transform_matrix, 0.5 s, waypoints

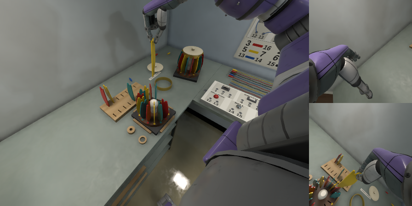R 453 -338 387, 8 3 -100, 92 39 8, 0, tips 15 40 123, 17 52 125, 7 45 63, -10 43 56. L 448 271 412, 0 0 -100, -100 0 0, 96, tips 15 12 123, 21 -106 124, 4 -106 125, -13 -107 122. Base. Head -41 49. Camera 113 -51 558, 49 -42 -76, -65 -76 0
right matrix: -0.392 0.917 0.077 0.453 0.920 0.390 0.032 -0.338 -0.001 0.083 -0.997 0.387; gripper: 0.000; thumb: 0.015 0.040 0.123; index: 0.017 0.052 0.125; middle: 0.007 0.045 0.063; ring: -0.010 0.043 0.056
left matrix: -0.001 -1.000 0.001 0.448 -1.000 0.001 -0.002 0.271 0.002 -0.001 -1.000 0.412; gripper: 0.096; thumb: 0.015 0.012 0.123; index: 0.021 -0.106 0.124; middle: 0.004 -0.106 0.125; ring: -0.013 -0.107 0.122
base: 0.000 0.000 0.000
head: -0.711 0.863

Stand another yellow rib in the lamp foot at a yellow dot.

right matrix: -0.111 0.988 0.105 0.430 0.994 0.111 0.012 -0.382 0.001 0.106 -0.994 0.305; thumb: 0.019 0.061 0.114; index: 0.020 0.032 0.115
left matrix: 0.000 -1.000 0.000 0.448 -1.000 0.000 0.000 0.271 0.000 0.000 -1.000 0.411
